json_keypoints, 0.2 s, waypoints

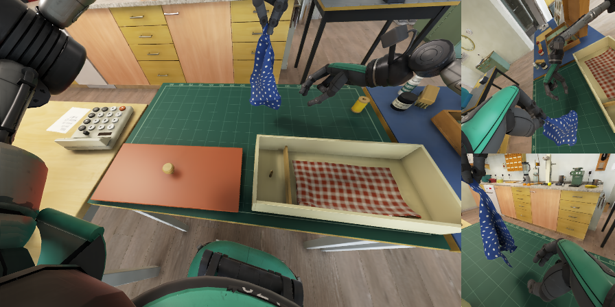R 624 -72 119, -21 59 -78, 91 41 7, 33, tips 15 24 124, 24 72 125, 6 72 125, -10 40 66, -21 39 59. L 609 66 289, 2 -4 -100, -44 90 -5, 0, tips 13 -43 124, 22 -48 125, 6 -48 126, -11 -43 56, -22 -42 51. Base. Camera 188 23 420, 52 21 -83, 27 -96 -7
{"right": {"points": [648.7, -142.7, 213.1, 599.7, -83.2, 117.4, 648.1, -61.4, 121.0], "thumb": [15.2, 23.9, 124.1], "index": [23.7, 72.0, 125.4], "middle": [6.4, 72.2, 125.1], "ring": [-9.7, 40.1, 65.7], "little": [-21.4, 38.9, 59.4]}, "left": {"points": [606.0, 70.9, 409.1, 604.1, 75.0, 288.8, 612.9, 57.0, 289.7], "thumb": [12.6, -42.9, 123.7], "index": [21.6, -48.2, 125.0], "middle": [5.7, -48.4, 126.4], "ring": [-10.5, -43.3, 55.6], "little": [-22.2, -42.0, 50.7]}, "base": [0.0, 0.0, 0.000]}

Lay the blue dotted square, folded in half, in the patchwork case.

{"right": {"points": [630.5, -111.0, 180.7, 581.5, -33.3, 98.7, 635.0, -18.6, 99.3], "thumb": [15.3, 21.4, 124.0], "index": [23.7, 72.9, 125.2], "middle": [6.4, 72.5, 124.5], "ring": [-9.8, 39.8, 65.6], "little": [-21.1, 38.6, 59.4]}, "left": {"points": [605.6, 71.3, 409.2, 604.0, 75.0, 288.9, 612.8, 57.0, 289.9], "thumb": [18.0, -67.5, 111.8], "index": [19.4, -34.9, 119.3], "middle": [4.3, -34.7, 117.8], "ring": [-10.2, -43.0, 55.6], "little": [-21.7, -41.6, 50.9]}, "base": [0.1, 0.4, 0.000]}
